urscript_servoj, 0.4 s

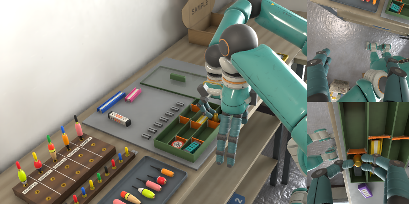R joints 141 49 -91 113 108 -77 101, 426 -10 828, 1 1 -100, 98 -18 1, 15, tips 0 -17 130, 12 15 131, -12 14 131. L joints 84 138 -9 119 -34 109 -52, 267 337 1058, 0 0 -100, 0 -100 0, 126, tips 0 75 145, 12 -74 147, -12 -74 147. Torso joints 293. Base. Camera 95 994 1626, 41 -72 -56, -90 -43 -9
servoj([2.4598, 0.8583, -1.5868, 1.9672, 1.8793, -1.3473, 1.7575]) # right
rq_move(224) # right
set_thumb([0.000, -0.017, 0.130]) # right
set_index([0.012, 0.015, 0.131]) # right
set_middle([-0.012, 0.014, 0.131]) # right
servoj([1.4671, 2.4036, -0.1590, 2.0817, -0.5888, 1.8942, -0.9160]) # left
rq_move(0) # left
set_thumb([0.000, 0.075, 0.145]) # left
set_index([0.012, -0.074, 0.147]) # left
set_middle([-0.012, -0.074, 0.147]) # left
set_torso([0.293])
set_base([0.000, 0.000, 0.0000])

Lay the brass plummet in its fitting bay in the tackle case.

servoj([2.4543, 0.8561, -1.5897, 1.9689, 1.8724, -1.3427, 1.7601]) # right
rq_move(255) # right
set_thumb([0.000, -0.007, 0.125]) # right
set_index([0.012, 0.007, 0.127]) # right
set_middle([-0.012, 0.006, 0.127]) # right
set_base([0.000, 0.000, 0.0002])
